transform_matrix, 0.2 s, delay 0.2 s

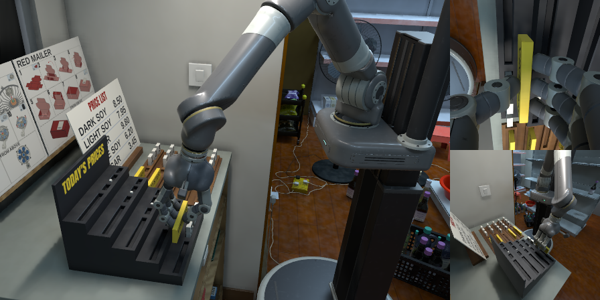R 569 346 976, 18 -9 -98, 97 -13 19, 9, tips 0 -17 176, 30 15 178, 0 15 178, -30 16 178. Base. Camera 478 1088 1541, -1 -89 -46, -100 -1 4
matrix: 0.143 0.973 0.181 0.569 0.988 -0.129 -0.090 0.346 -0.064 0.192 -0.979 0.976; gripper: 0.009; thumb: 0.000 -0.017 0.176; index: 0.030 0.015 0.178; middle: 0.000 0.015 0.178; ring: -0.030 0.016 0.178
base: 0.000 0.000 0.000

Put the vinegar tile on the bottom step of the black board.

matrix: 0.143 0.972 0.187 0.562 0.988 -0.127 -0.093 0.394 -0.066 0.198 -0.978 0.946; gripper: 0.000; thumb: 0.000 -0.013 0.174; index: 0.030 0.013 0.177; middle: 0.000 0.014 0.178; ring: -0.030 0.014 0.177
